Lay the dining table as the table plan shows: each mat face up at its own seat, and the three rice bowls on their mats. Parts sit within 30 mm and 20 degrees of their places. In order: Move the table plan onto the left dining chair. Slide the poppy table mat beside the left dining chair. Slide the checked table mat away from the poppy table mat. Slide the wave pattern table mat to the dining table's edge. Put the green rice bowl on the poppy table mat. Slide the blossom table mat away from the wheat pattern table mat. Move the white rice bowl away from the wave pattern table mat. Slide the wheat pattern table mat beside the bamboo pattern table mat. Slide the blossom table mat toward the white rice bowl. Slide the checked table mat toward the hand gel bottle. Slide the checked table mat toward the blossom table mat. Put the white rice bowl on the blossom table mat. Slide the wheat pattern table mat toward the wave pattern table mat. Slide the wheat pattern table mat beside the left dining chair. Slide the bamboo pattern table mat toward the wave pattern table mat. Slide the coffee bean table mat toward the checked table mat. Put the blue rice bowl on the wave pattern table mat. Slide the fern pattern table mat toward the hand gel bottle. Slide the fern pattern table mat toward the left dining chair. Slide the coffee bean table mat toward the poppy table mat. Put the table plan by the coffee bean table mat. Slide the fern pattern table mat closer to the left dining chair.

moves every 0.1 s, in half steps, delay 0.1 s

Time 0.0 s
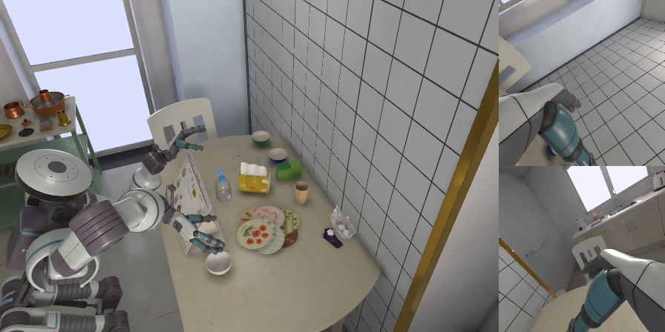C540 R456779491585547522525499403119t521486652i530630654m506630655e395689420 L430770631600491502503511401119t521513652i530370654m506370654e319878611

hold
R500498500 L500496500e506502490
R500490500e496490501 L500490500e517502466
R500480498e494478501 L500480500e527500445
R498470498e492470502 L498470498e528490439
R498464498e492462502 L498462498e526478439
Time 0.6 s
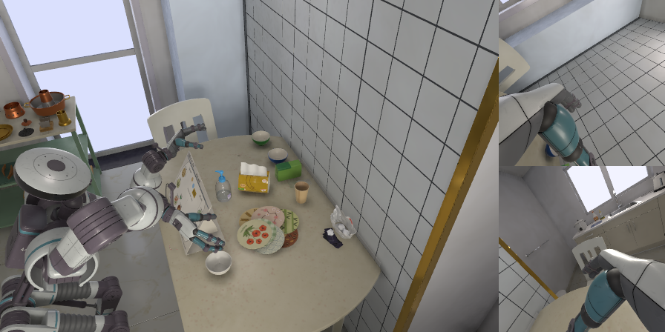C540 R456775490585547522525499403119t521486652i530630654m506630655e393685420 L430766631600491502503511401119t521513652i530370654m506370654e324878602

R498456500e492456502 L500456498e524468442
R500450500e491454498 L500450500e527462445
R500444500e489454494 L500444500e532456450
R500442500e488456492 L500442500e531454454
R500448500e491456496 L500448500500500498500e522456460
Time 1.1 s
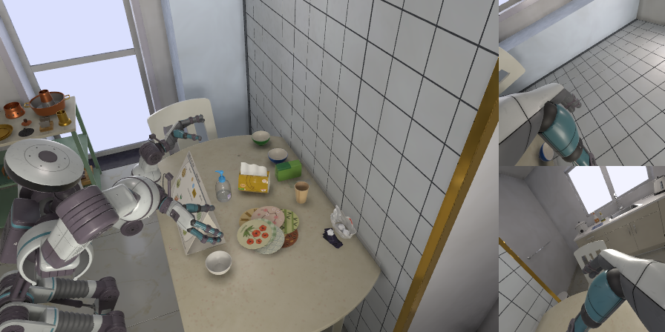C540 R456762490585547522525499403119t521486652i530630654m506630655e391674418 L429752631600491502503511401119t521513652i530370654m506370654e332867589

R500454500e496458499 L500456500e513458466
R500456500500500498500e496458499 L500458500e512458471
R500454500e495460497 L500452500e514456472
R500458500e496460499 L500456500e512456473
R500454500e493458497 L500454500e513456475
